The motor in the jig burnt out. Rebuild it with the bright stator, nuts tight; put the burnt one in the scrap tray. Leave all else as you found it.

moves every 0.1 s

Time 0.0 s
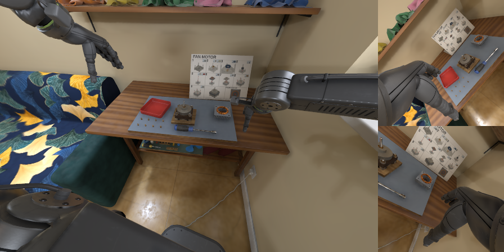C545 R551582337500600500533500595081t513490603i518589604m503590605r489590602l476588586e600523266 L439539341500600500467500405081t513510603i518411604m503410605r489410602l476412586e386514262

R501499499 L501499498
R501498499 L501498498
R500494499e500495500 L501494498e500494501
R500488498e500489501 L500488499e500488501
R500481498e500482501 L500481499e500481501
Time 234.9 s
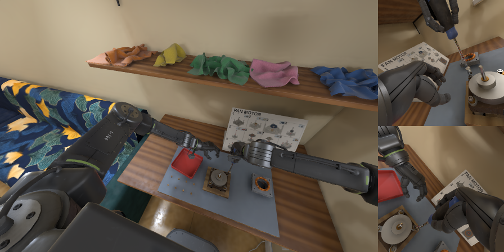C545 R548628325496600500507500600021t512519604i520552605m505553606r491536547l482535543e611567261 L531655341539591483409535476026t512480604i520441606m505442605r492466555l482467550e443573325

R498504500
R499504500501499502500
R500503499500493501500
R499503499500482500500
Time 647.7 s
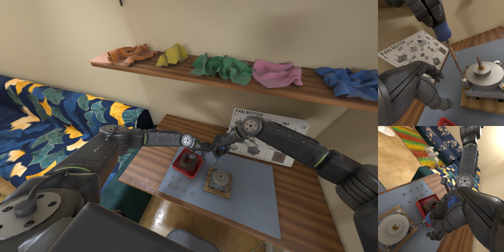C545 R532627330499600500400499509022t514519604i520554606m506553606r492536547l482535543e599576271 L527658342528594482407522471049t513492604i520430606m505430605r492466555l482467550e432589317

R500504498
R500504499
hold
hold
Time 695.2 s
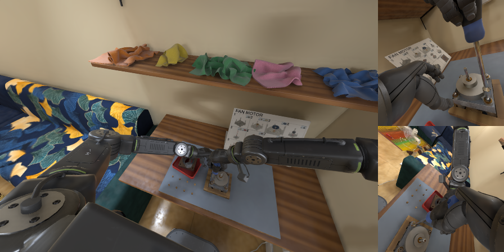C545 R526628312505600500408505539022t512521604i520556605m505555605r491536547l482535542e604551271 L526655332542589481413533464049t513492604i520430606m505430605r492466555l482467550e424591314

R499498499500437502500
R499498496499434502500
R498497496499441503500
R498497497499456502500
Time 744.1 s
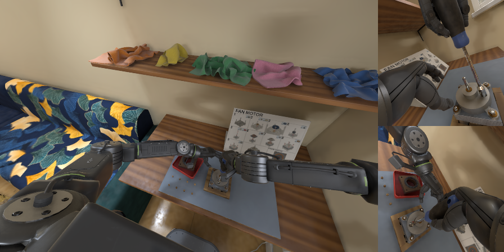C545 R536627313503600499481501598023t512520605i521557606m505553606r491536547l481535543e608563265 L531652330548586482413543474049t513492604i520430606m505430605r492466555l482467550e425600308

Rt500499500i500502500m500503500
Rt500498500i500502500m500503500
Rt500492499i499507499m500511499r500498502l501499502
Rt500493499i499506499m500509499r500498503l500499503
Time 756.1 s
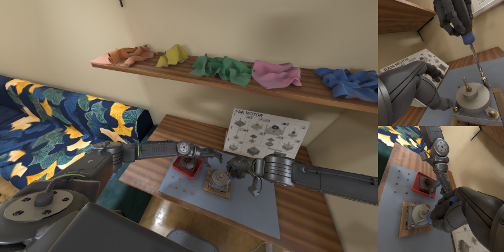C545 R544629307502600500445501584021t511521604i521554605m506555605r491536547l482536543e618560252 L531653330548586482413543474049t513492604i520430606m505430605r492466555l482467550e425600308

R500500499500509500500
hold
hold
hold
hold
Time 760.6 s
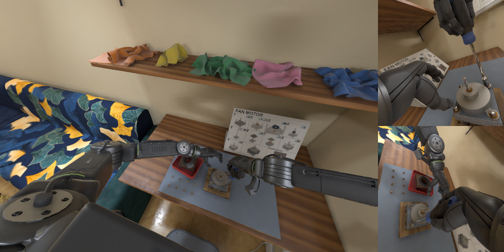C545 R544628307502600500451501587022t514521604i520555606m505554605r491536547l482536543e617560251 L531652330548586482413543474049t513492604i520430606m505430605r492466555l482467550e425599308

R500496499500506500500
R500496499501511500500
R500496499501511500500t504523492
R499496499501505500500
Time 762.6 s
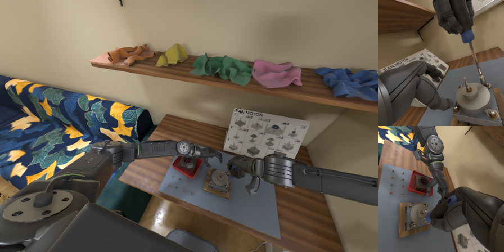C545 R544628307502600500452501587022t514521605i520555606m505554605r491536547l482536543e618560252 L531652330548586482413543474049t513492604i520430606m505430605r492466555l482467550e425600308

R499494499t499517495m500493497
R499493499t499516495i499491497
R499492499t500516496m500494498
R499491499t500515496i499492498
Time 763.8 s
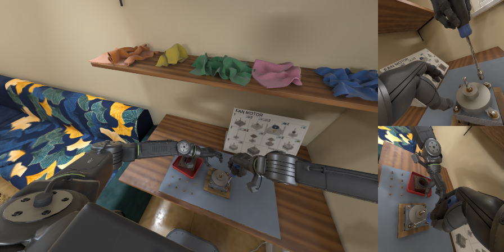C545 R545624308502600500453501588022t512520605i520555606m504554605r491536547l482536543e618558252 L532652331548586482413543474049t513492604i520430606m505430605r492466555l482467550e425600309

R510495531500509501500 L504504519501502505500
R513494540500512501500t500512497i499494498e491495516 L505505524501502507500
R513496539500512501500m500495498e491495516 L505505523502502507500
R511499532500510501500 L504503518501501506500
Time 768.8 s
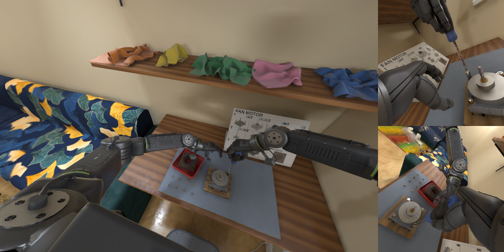C545 R550628324501600499408502539021t513521604i520555605m504554605r491537547l482536543e612558261 L533655340539590482409535477049t513492604i520430606m505430605r492466555l482467550e433598312

R499503499500504499500
R499503499500507499500
R500502499500509499500
R500501499500508500500
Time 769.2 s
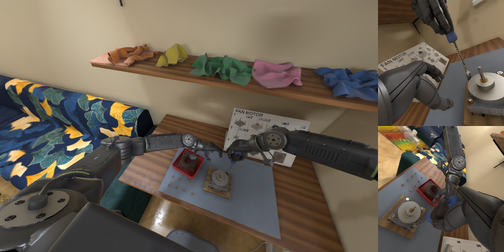C545 R549628325502600499410502544021t512521604i520555605m504554605r491537547l482536543e612557261 L533655340539590482409535477049t513492604i520430606m505430605r492466555l482467550e433598312

R500501498
hold
hold
hold
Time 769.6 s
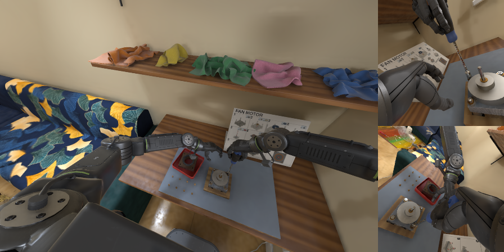C545 R550628325502600499413502549021t512521604i520555605m504554605r491537547l482536543e612557261 L533655340539590482409535477049t513492604i520430606m505430605r492466555l482467550e433598312

R499501498500495500500
R499501498500489500500
R499501498500485500500
R500501498500484500500
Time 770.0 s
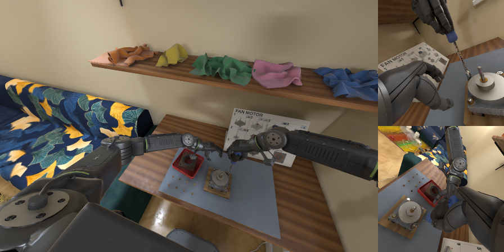C545 R549628324502600499408502539021t512521604i520555605m504554605r491537547l482536543e612558261 L533655340539590482409535477049t513492604i520430606m505430605r492466555l482467550e433598312

R500501499500488500500
hold
hold
hold
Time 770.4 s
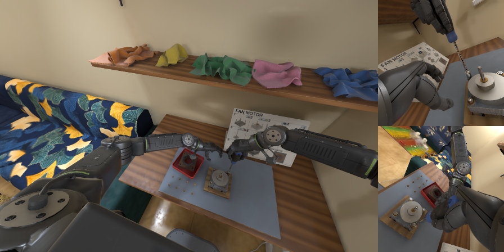C545 R550628324502600499405502531021t512521604i520555605m504554605r491537547l482536543e611560262 L533655340539590482409535477049t513492604i520430606m505430605r492466555l482467550e433598312

hold
R499501498500505500500
R499501498500509500500
R500501498500513500500
R500501498500514500500e502491498 L500499499
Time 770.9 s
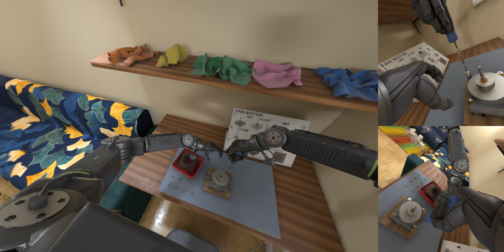C545 R549628324502600499408502539021t512521604i520555605m504554605r491537547l482536543e612559261 L533655340539590482409535477049t513492604i520430606m505430605r492466555l482467550e433598312

R500501498500511500500
hold
hold
hold
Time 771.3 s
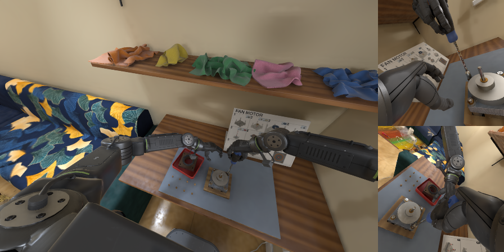C545 R549629324502600499412502547021t512521604i520555605m504554605r491537547l482536543e612557261 L533655340539590482409535477049t513492604i520430606m505430605r492466555l482467550e433598312

hold
R500501499500504500500
R500501499500509500500
R500501499500512500500
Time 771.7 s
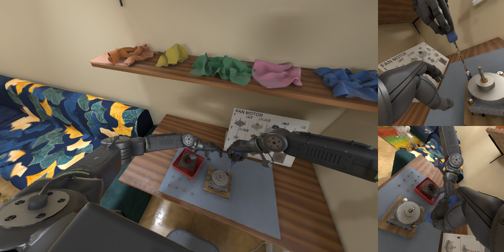C545 R550629324502600499415502552021t512521604i520555605m504554605r491537547l482536543e612556261 L533655340539590482409535477049t513492604i520430606m505430605r492466555l482467550e433598312

R500501499500513500500
hold
R499501499500505500500
hold
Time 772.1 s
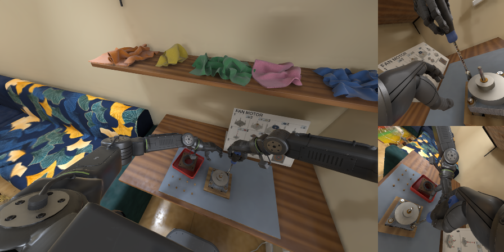C545 R550629325501600499420502560021t512521604i520555605m504554605r491537547l482536543e612554260 L533655340539590482409535477049t513492604i520430606m505430605r492466555l482467550e433598312

hold
hold
R500501498
R500501498500504500500
R500501498500512500500e499491501
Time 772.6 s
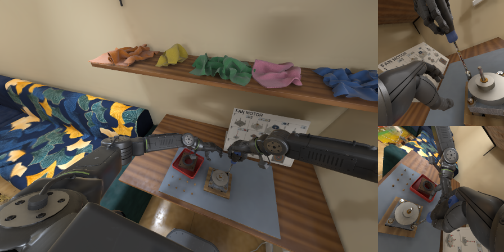C545 R550629324501600498421502562021t512521604i520555605m504554605r491537547l482536543e612554260 L533655340539590482409535477049t513492604i520430606m505430605r492466555l482467550e433598312

R500501499500519500500
R499501498500523500500
R499501499500520500500
R499501499500513500500t502522493i498487496m501491497
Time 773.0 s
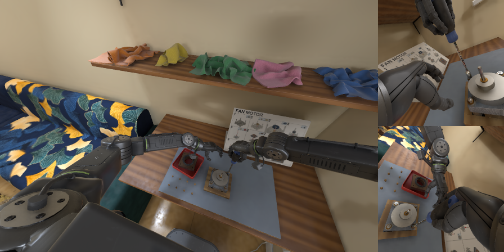C545 R550628324501600498437502578021t512521604i520555605m504554605r491537547l482536543e612551260 L533654340539590482409535478049t513492604i520430606m505430605r492466555l482467550e433598313

hold
R500501499
hold
hold
R500501499500508500500
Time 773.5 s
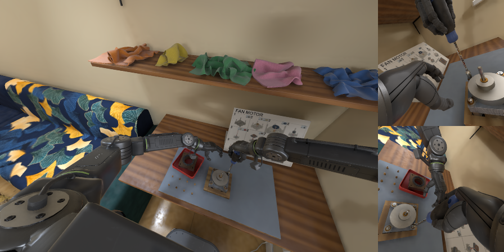C545 R550628325501600498440502580021t512521604i520555605m506554605r491537547l482536543e612551260 L533654340539590482409535477049t513492604i520430606m505430605r492466555l482467550e433598313

R500501499500516500500
R500501499500522500500
R500501499500523500500
R500501500500517500500
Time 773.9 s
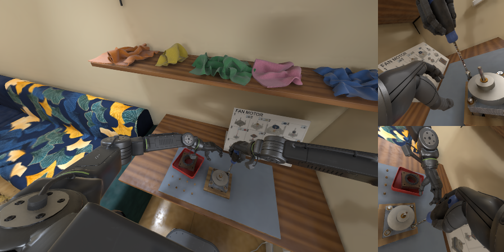C545 R550628325501600498456502590021t512521604i520555605m506554605r491537547l482536543e613555260 L533654340539590482409535477049t513492604i520430606m505430605r492466555l482467550e433598313

hold
hold
Rt504523493
hold
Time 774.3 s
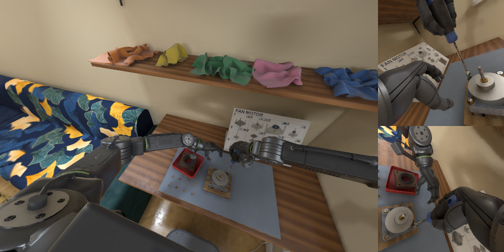C545 R550628325500600498464502593021t512521604i520555605m506554605r491537547l482536543e613556260 L533654340539590482409535477049t513492604i520430606m505430605r492466555l482467550e433598313

hold
R499501498500508500500
R499501498500516500500e498506503
R499501498500522501500
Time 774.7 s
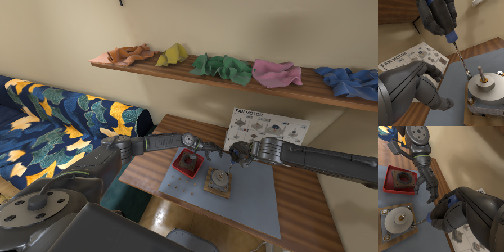C545 R550628325500600498470502596021t513521604i520555605m506554605r491537547l482536543e613557260 L533654340539590482409535477049t513492604i520430606m505430605r492466555l482467550e433598313

R499501499501523501500
R499501499501517500500
R499499499
hold
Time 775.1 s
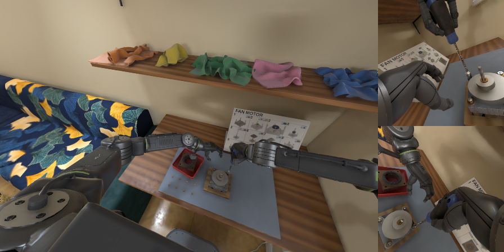C545 R550629325499600499491501600021t513521604i520555605m506554605r491537547l482536543e612560261 L533655340539590482409535477049t513492604i520430606m505430605r492466555l482467550e433598312

R500499499500501500500
hold
hold
R500499499500505500500
R500499499500510500500
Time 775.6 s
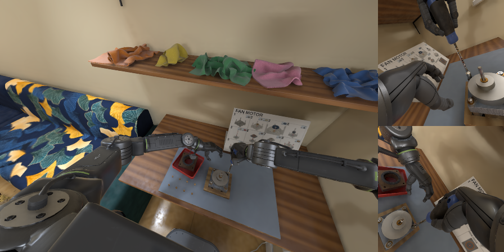C545 R550629325499600498493501600021t513521604i520555605m506554605r491537547l482536543e612560261 L533655340539590482409535477049t513492604i520430606m505430605r492466555l482467550e433598312

R499499499500513500500
R499499499500514500500
R499499499500510500500
hold
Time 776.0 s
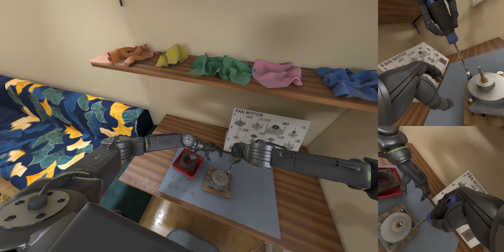C545 R550629325499600498507502600021t512521604i520555605m506554605r491537547l482536543e610562263 L533655340539590482409535477049t513492604i520430606m505430605r492466555l482467550e433598312

hold
R500499499501501500500
hold
hold
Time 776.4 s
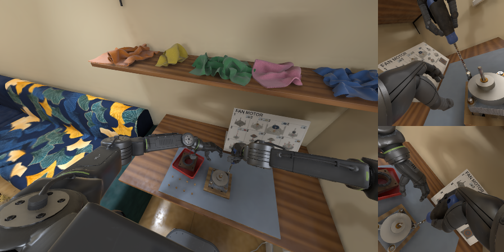C545 R550629325499600499509501600021t512521604i520555605m506554605r491537547l482536543e610562263 L533655340539590482409535477049t513492604i520430606m505430605r492466555l482467550e433598312

hold
R500499499500498500500
R500498499500496500500
R499498499500494500500
R499497499500493500500e501495499
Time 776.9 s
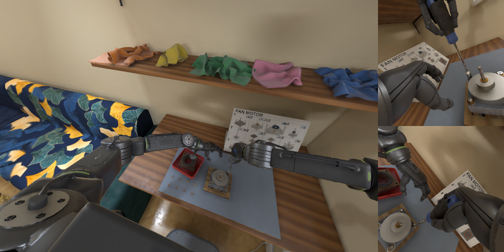C545 R550629325499600499505501600021t513521604i520555605m506554605r491537547l482536543e611562262 L533655340539590482409535477049t513492604i520430606m505430605r492466555l482467550e433598312

R499496499500492500500
R499496499500493500500
R499496498500493500500
R499497499500494500500
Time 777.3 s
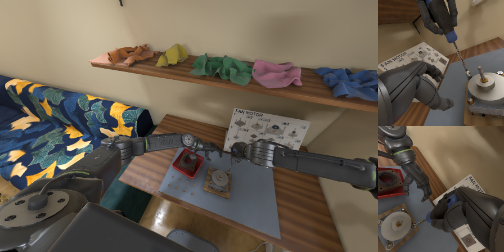C545 R550628325499600499497501600021t513521604i520555605m506554605r491537547l482536543e611561262 L533655340539590482409535477049t513492604i520430606m505430605r492466555l482467550e433598312

hold
R500498499
hold
hold
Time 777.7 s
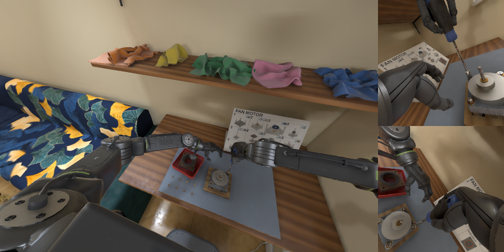C545 R550628325500600498494502600021t513521604i520555605m506554605r491537547l482536543e612560261 L533655340539590482409535477049t513492604i520430606m505430605r492466555l482467550e433598312

hold
R499498499500498501500
R499497499500494501500
R500497499500487501500
R500498499500477500500e503489496
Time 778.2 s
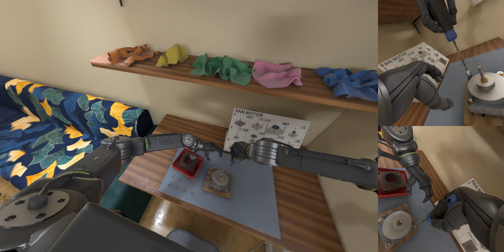C545 R550627325499600498488502599021t513521604i520555605m506554605r491537547l482536543e612559260 L533655340539590482409535477049t513492604i520430606m505430605r492466555l482467550e433598312

R499499498499460500500
R498500496499446500500e497465504 Le502500500
R499498498500443500500e494467507
R500496501501447501500e497494504
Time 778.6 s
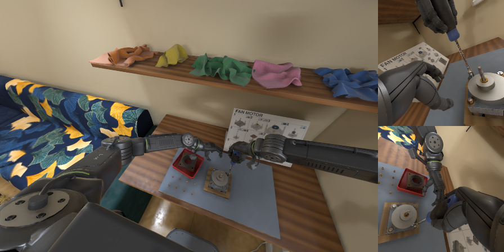C545 R549628324501600496441504580021t513521604i520555605m506554605r491537547l482536543e612551261 L533655340539590482409535477049t513492604i520430606m505430605r492466555l482467550e433598312

R500496502502452501500e499519503
R499497500501455502500
R499498498500462502500
R499499498500479502500t501523492
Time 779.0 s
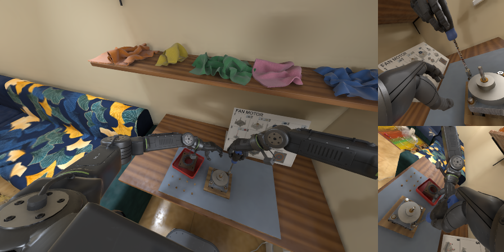C545 R550626324502600498409503542021t513521604i520555605m506554605r491537547l482536543e612556261 L533654340539590482409535477049t513492604i520430606m505430605r492466555l482467550e433597313

R498499498500496501500
R498499498501504500500
hold
R499499499500502500500
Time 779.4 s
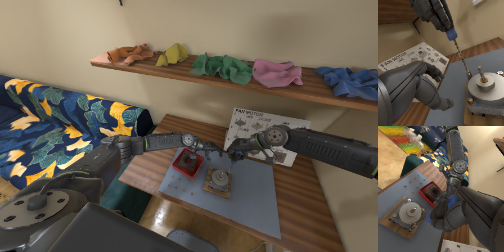C545 R549626324502600498408502538021t513521604i520555605m506554605r491537547l482536543e612557261 L533654340539590482409535477049t513492604i520430606m505430605r492466555l482467550e433597313

hold
hold
hold
R500501499500502500500
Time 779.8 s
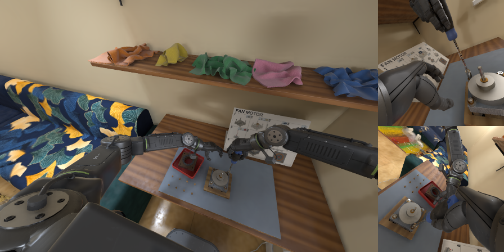C545 R549627324501600498408502539021t513521604i520555605m506554605r491537547l482536543e612558261 L533654340539590482409535477049t513492604i520430606m505430605r492466555l482467550e433597312

R501502499500504500500
hold
hold
hold
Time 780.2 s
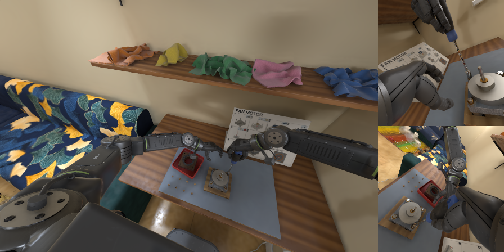C545 R550627324501600497409502542021t513521604i520555605m506554605r491537547l482536543e612558261 L533654340539590482409535477049t513492604i520430606m505430605r492466555l482467550e433597313

hold
R500499500501501499500
R500499500501502499500
hold
R500499499500501500500
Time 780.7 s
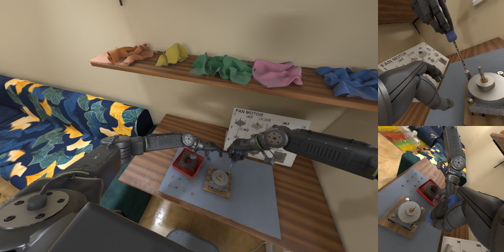C545 R550627325502600498410502544021t513521604i520555605m506554605r491537547l482536543e612557261 L533654340539590482409535477049t513492604i520430606m505430605r492466555l482467550e433597313

hold
hold
hold
R498499497500501500500
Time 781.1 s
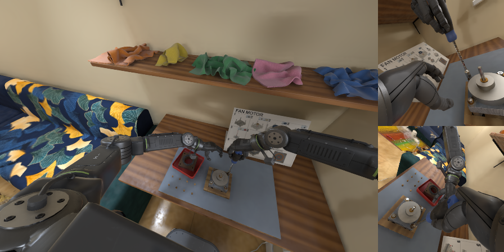C545 R550627325502600498410502544021t513521604i520555605m506554605r491537547l482536543e612557261 L533654340539590482409535477049t513492604i520430606m505430605r492466555l482467550e433597313

R498499497500502500500
R498499497
hold
hold
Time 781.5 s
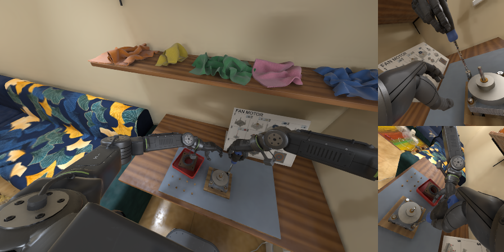C545 R550627324502600498411502545021t513521604i520555605m506554605r491537547l482536543e612557261 L533654340539590482409535477049t513492604i520430606m505430605r492466555l482467550e433597313

hold
R499501499500501500500
R499502499500503500500
R499503499500506500500
R499501499500508500500e498493503
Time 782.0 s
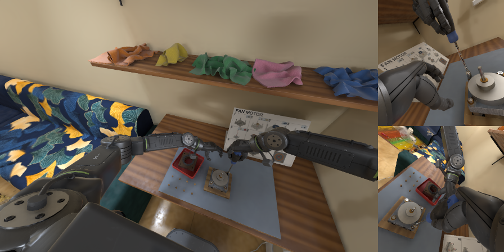C545 R549628324501600498413502549021t512521604i520555605m506554605r491537547l482536543e612557261 L533654340539590482409535477049t513492604i520430606m505430605r492466555l482467550e433597313

R500500499500507500500
hold
hold
hold
hold
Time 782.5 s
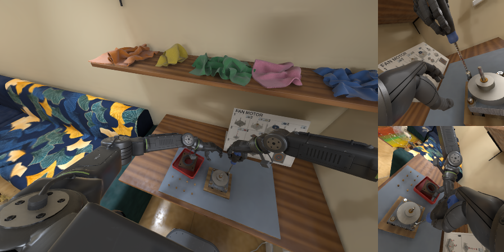C545 R550629324501600498415502553021t512521604i520555605m506554605r491537547l482536543e612555261 L533655340539590482409535477049t513492604i520430606m505430605r492466555l482467550e433598312

R499499499500511500500
R500499500500521499500
R500499500500530500500
R499499499501531500500t504522493m499490496
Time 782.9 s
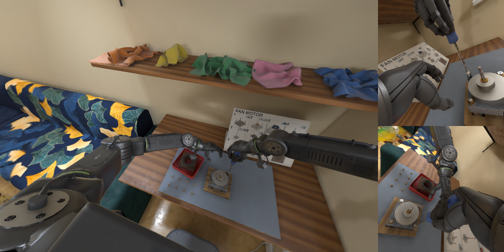C545 R550629325501600497426503567021t512521604i520555605m506555605r491537547l482536543e612552261 L533655340539590482409535477049t513492604i520430606m505430605r492466555l482467550e433598312

R499499499501523501500
hold
hold
R499499499500502500500
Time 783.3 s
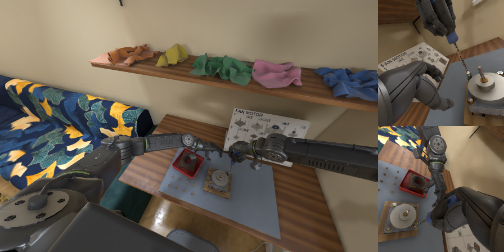C545 R550629325500600498441502580021t512521604i520555605m505554605r491537547l482536543e612551261 L533655340539590482409535477049t513492604i520430606m505430605r492466555l482467550e433598312

hold
R499499499
hold
R500499499500504500500
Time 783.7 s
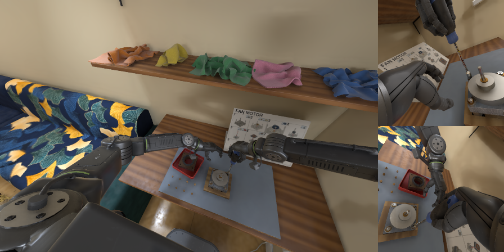C545 R550629325500600497441502581021t512521604i520555605m505554605r491537547l482536543e612551261 L533655340539590482409535477049t513492604i520430606m505430605r492466555l482467550e433598312

R500499499500511500500
R500499499500517500500
R500499499501520500500
R500499499501518500500
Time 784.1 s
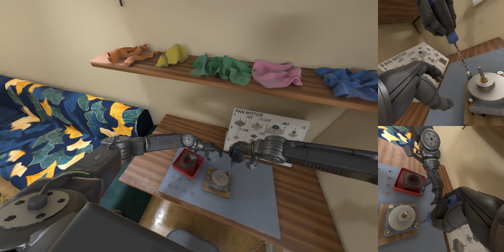C545 R550629324500600497454502589021t512521604i520555605m505555605r491537547l482536543e613554260 L533655340539590482409535477049t513492604i520430606m505430605r492466555l482467550e433598312

hold
hold
hold
hold
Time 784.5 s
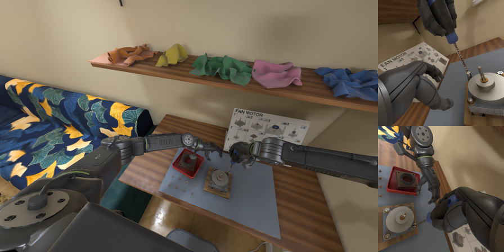C545 R550629325499600498462502593021t511521604i520555605m505555605r491537547l482536543e613556259 L533655340539590482409535477049t513492604i520430606m505430605r492466555l482467550e433598312

Rt506523493
R499499499500502500500
R500499500500506500500
R500499500500510500500
R500499500500513499500
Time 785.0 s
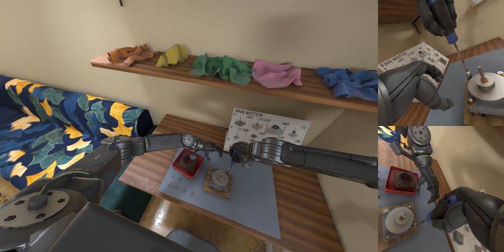C545 R550629325499600498467502594021t511521604i520555605m505554605r491537547l482536543e613557260 L533655340539590482409535477049t513492604i520430606m505430605r492466555l482467550e433598312

R500499499501514499500
R499499499501511500500
hold
R500499499500503500500
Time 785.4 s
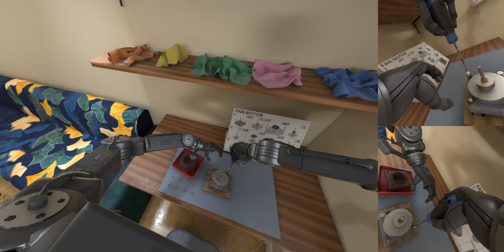C545 R550629325499600498479502598021t511521604i520554605m505554605r491537547l482536543e613559260 L533655340539590482409535477049t513492604i520430606m505430605r492466555l482467550e433598312

hold
hold
hold
R500499499500506500500t507523493
R500499499500510500500
